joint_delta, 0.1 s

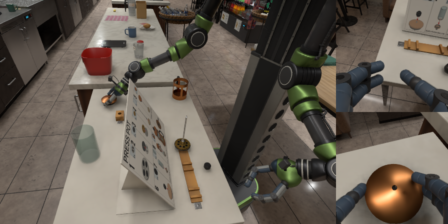R joints 21 14 51 60 -31 41, 638 -417 26, 54 -45 -71, -57 -82 9, 72, tips 0 -46 145, 12 37 146, -12 50 147. L joints 63 -10 85 54 -110 -6, 376 369 92, 80 -19 -57, -24 -97 0, 24, tips 0 21 146, 12 -20 147, -12 -20 146. Torso joints 831. Base. Camera 791 506 642, -40 -68 -62, -88 48 5

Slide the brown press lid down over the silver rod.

R501484547461479544485t500507500i500501500m500486500 L500500500500500500501t500500500i500500500m500500500 B500500500
